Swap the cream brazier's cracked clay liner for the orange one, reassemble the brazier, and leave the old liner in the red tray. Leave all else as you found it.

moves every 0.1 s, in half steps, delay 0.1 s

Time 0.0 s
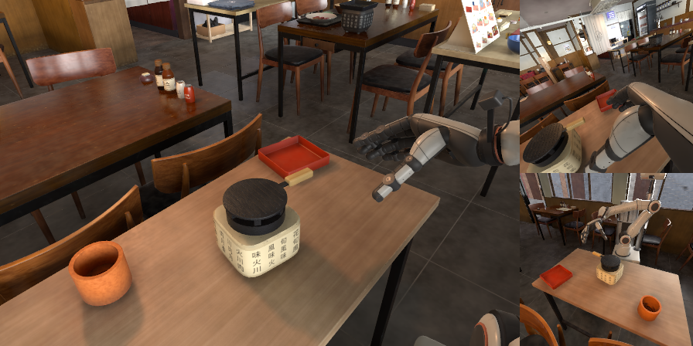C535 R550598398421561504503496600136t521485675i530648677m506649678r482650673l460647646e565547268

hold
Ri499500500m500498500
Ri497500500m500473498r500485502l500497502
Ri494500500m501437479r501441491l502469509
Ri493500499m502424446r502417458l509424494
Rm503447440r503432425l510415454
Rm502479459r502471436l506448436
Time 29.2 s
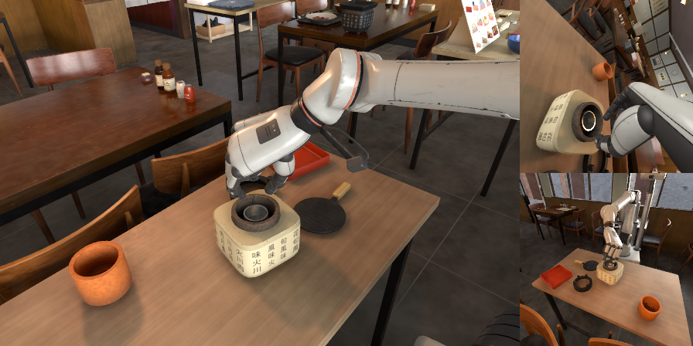C535 R493608392489591540403500475021t521537677i521596678m509562605r486557594l470556585e594534299

R503496474498496501500
R503496482
R502498491
hold
R500498500
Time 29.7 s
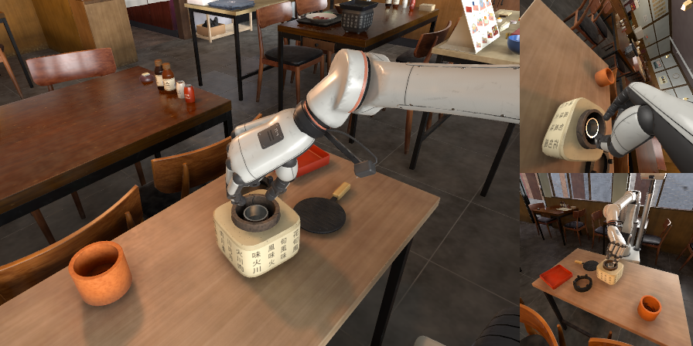C535 R493607388489591539404500473021t521537677i521596678m509562605r486557594l470556585e596535297

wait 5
R500502500
hold
hold
hold
R501514502
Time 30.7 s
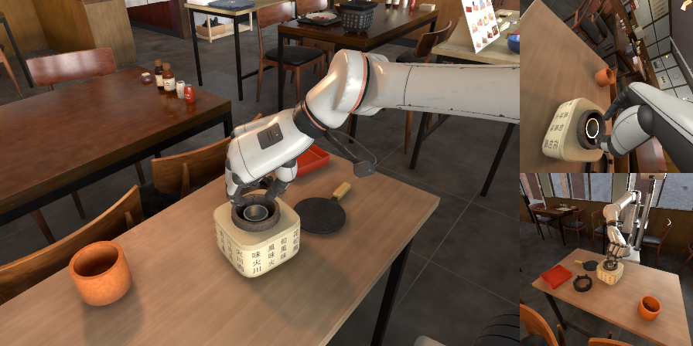C535 R493608388489591539404500473021t521537677i521596678m509562605r486557594l470556585e596535297

R501530502
R501536502
R500530500
R500518500
hold
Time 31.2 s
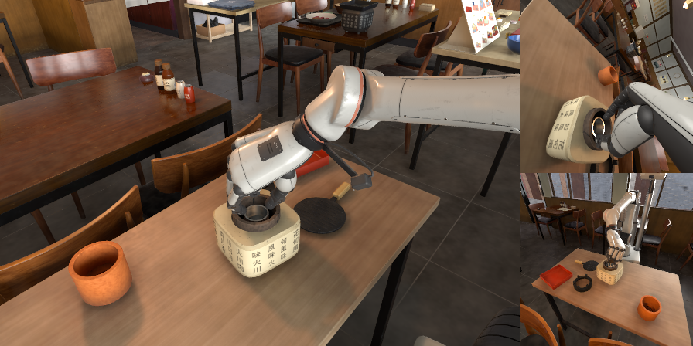C535 R493615389489591539404500473019t521538677i521594678m509562605r486557594l470556585e595534298

Ri500502500
Rt501502500i500497500
Rt501507500i501492500
Rt500511500i501489500
Rt500511500i501488500
Rt501500500i500498500
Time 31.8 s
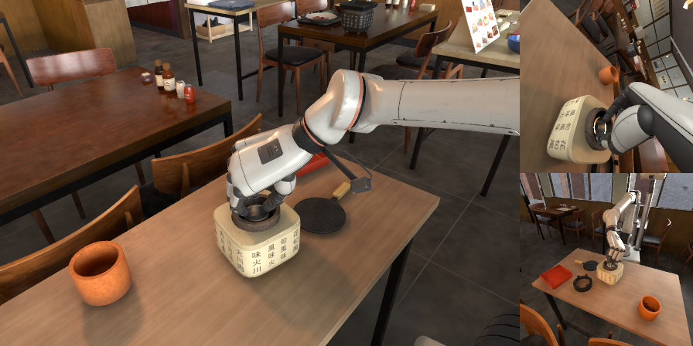C535 R493615389489591539404499473009t520545677i522588679m509562605r486557594l470556585e595534298

Rt501506498i501492497m500500498r500500498l501500498
Rt502513495i502486494m500499495r500500496l501500496
Rt502519494i503481493r500500496
Rt503519494m500500495r500500496l501501496
Ri503482494m500500495r500500496l501501496
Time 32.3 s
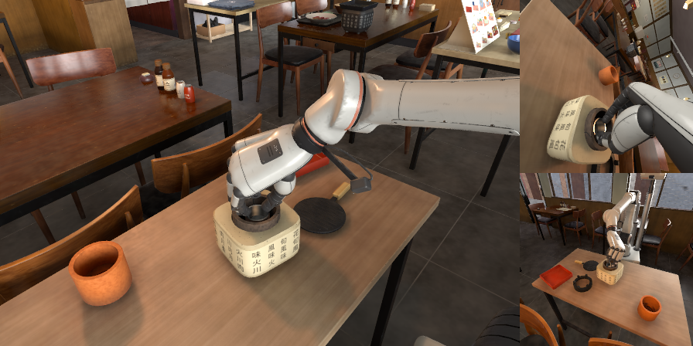C535 R493615389489591539404499473009t520544677i522587678m509562601r486557590l470556581e595534298

Rr500500496
Rm500500496r500501496l500501497
Rm500500496r500501496l500501497
hold
Rm500500496r499501497l500501497
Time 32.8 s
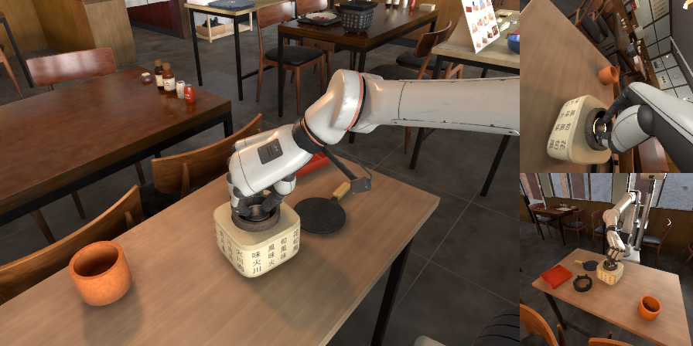C535 R493615389489591539404499473009t520544677i522587678m510562594r487558583l470558575e595534298

R500500500
R500486500m500501497r499502498l500501498
R502466499t502516496i502484495m500502498r500502498
R502442499t502514496i502486496l500501499
R500428500t501508498i501492498m500501499r500502498
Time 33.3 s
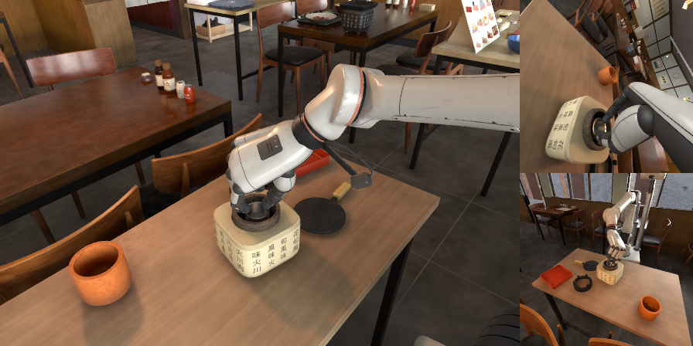C535 R493610389489591539404499473010t520544677i522587678m510564589r486560580l469559573e596535297

R500424500t502510497i502490497r499502499
R495426497t502512497i502488496
R464446490499494498500t502514496i502486495
R429472479499490498500t502516495i502485495
R407498474500488500500t502518495i503483495
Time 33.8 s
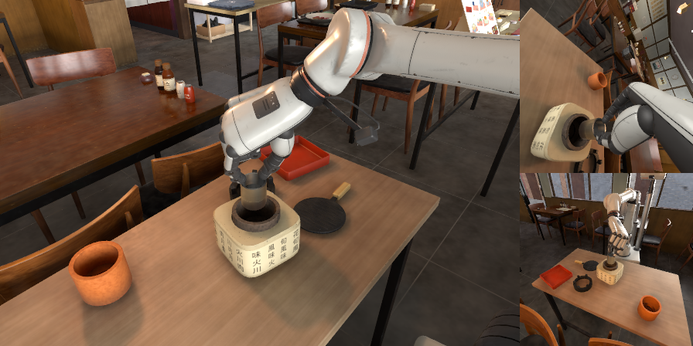C535 R488593387488591539404500471011t521543677i522587678m510564589r485561579l469560572e594534302

R399508470501486502500t502519494i503482494
R399514468499486502500
R396516466499484502500
R397518468501484504500
R397516468501484504500
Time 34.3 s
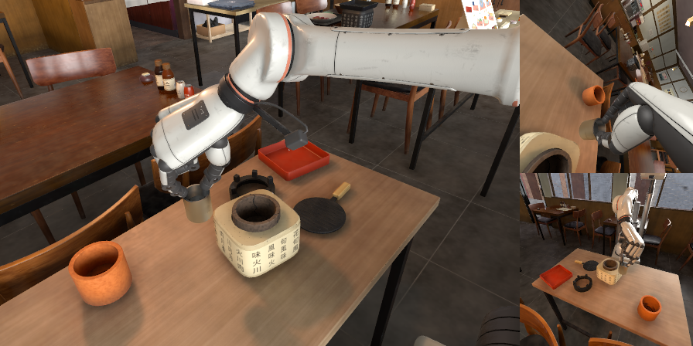C535 R460596379485592537409501459011t520544676i522587678m510564589r485561579l469560572e581533315

R399514468499484504500
R397516468499484504500
R397516468499486504500
R401516469499486504500
R417516475501488504500
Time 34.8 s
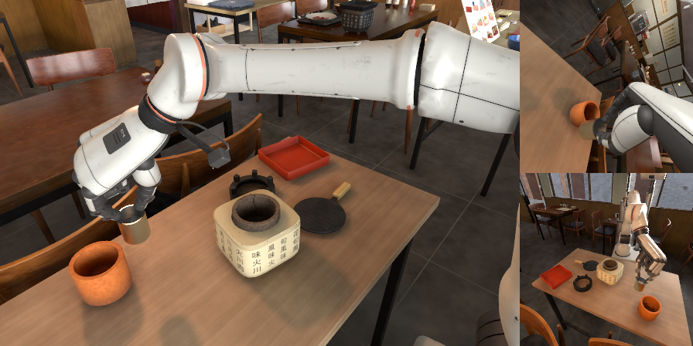C535 R431600370480592534415501447011t520544676i522587678m510564589r485561579l469560572e560536324

R440516482501490504500
R466512489499494504500
R484510494
R495506497
R502504499501498502500
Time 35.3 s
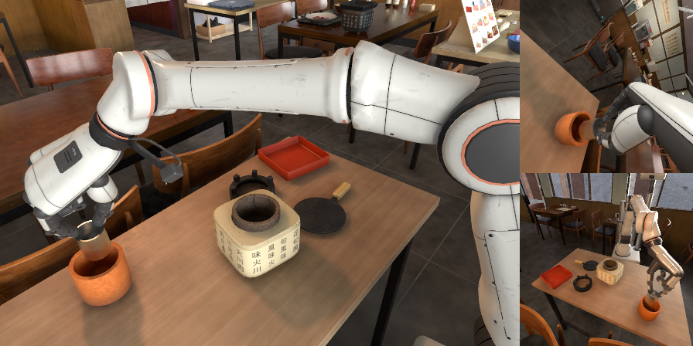C535 R419604366477592533418500442011t520544676i522587678m510564589r485561579l469560572e553539327

hold
R502498501
hold
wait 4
R504496499
hold
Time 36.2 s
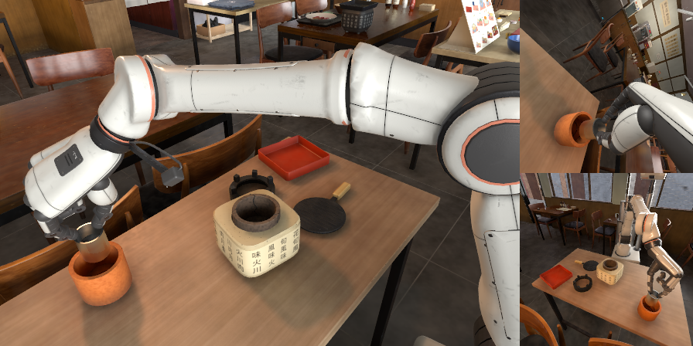C535 R419604366476591533419500442011t520544676i522587678m510564589r485561579l469560572e553539327

hold
R502498501
hold
R501506502498500499500
R498518501495500497500
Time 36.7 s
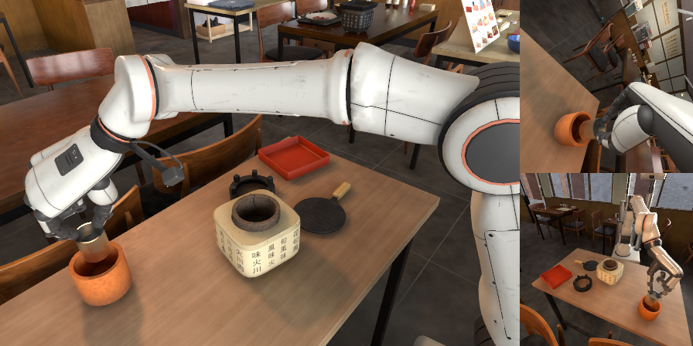C535 R419605366477592533419500442011t520544676i522587678m510564589r485561579l469560572e553539327

R496532501493500496500
R495540504491500497500
R495546504491500497500
R499544502
R502542501498500499500t502516496i502485495
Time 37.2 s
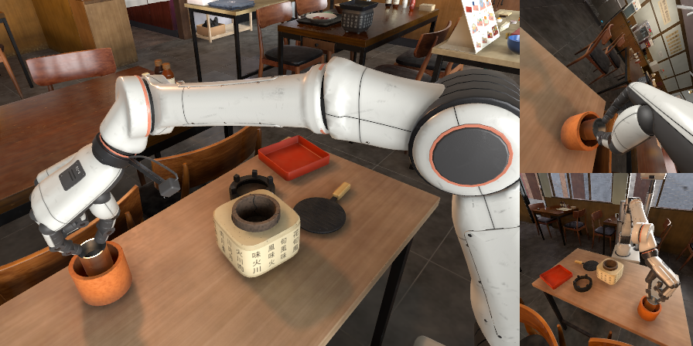C535 R417617367480594526419499442011t520544676i522587678m510564589r485561579l469560572e548542330

R502536499t502514496i502487495
R502530499t502512497i502488496
R502522499t502509498i501492498
R502510501
hold
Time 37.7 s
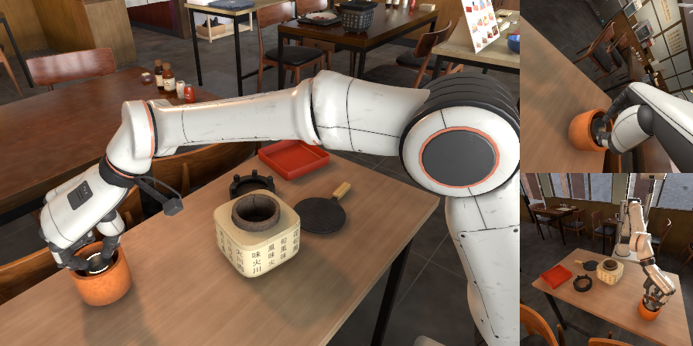C535 R417624367480595526419499442011t521544676i522587678m510564589r485561579l469560572e546542331

hold
R502498499
hold
Rt501507498i501493498m499499502r500499501l501499501
Rt501502499i500499499m499497505r500499502l502497504
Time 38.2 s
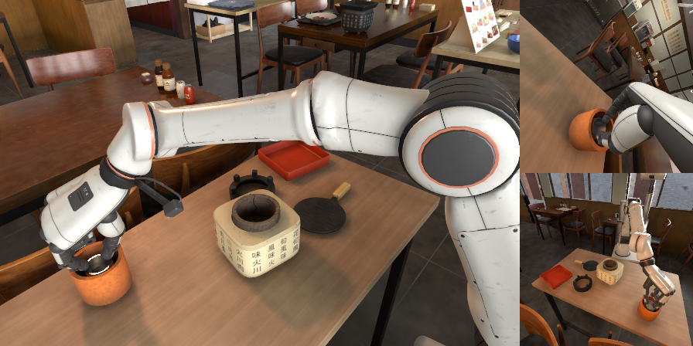C535 R417624367480595526419499442010t521544676i522587678m510564589r485561579l469560572e546542331

Rt501497500i500505500m499500509r500497508l501498506
Rt501495500i500507500m500499509r500497512l501498507
Ri499506500
Rm500500503r500499506l500500502
Rm500500503r500500503l500500502
